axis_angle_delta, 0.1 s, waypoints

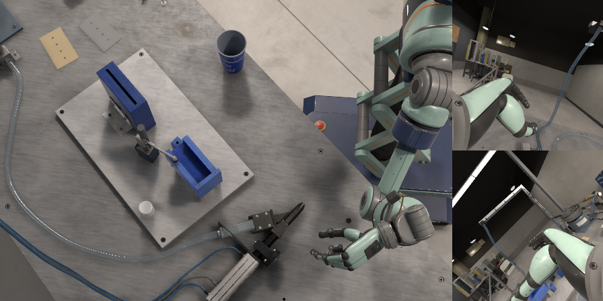R 456 -97 555, -1 99 -13, 100 2 9, 96, tips 15 -12 123, 21 106 124, 4 106 125, -13 107 122. L 315 633 403, 85 -15 -51, -35 -88 -32, 21, tips 15 -20 124, 15 -70 125, 6 -43 74, -10 -40 65. Camera 427 929 1829, 8 -33 -94, -99 -10 -5

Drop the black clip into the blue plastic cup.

right position: 0.0 0.0 -0.1; rotation: 0.70 -0.37 -0.61 0.1
left position: -1.6 -0.4 -3.0; rotation: -0.27 -0.72 0.64 0.9; gripper: 0.8; thumb: 0.0 -0.7 -0.1; index: 0.0 0.5 -0.1; middle: 0.0 0.0 0.0
